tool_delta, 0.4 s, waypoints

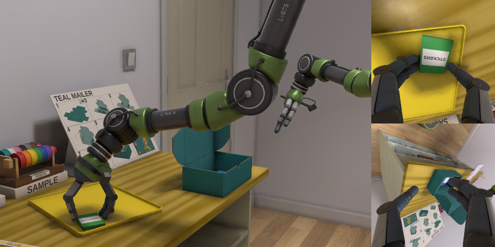R 332 323 1579, -47 73 -50, 7 -53 -84, 59, tips 0 -39 146, 12 38 147, -12 38 147. L -238 454 1096, -9 99 -5, -85 -10 -51, 57, tips 0 37 145, 12 -37 146, -12 -38 146. Base. Camera 478, 0 20 98, 100 -1 0

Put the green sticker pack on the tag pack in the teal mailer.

R500500500500500500501t500500500i500500500m500500500 L501505500504500500507t500504501i500497501m500497501 B500500500
